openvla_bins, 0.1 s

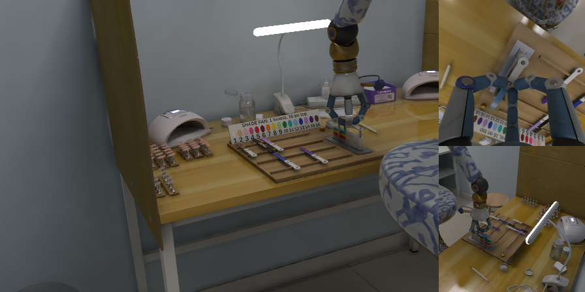R 343 -54 1300, 15 93 35, -92 26 -28, 11, tips 0 -17 133, 10 7 132, -9 7 132. Base. Camera 477, -8 -94 -33

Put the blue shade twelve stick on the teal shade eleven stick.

128 129 129 128 128 128 0 128 128 128 128 128 128 128 128 128 128 128 128
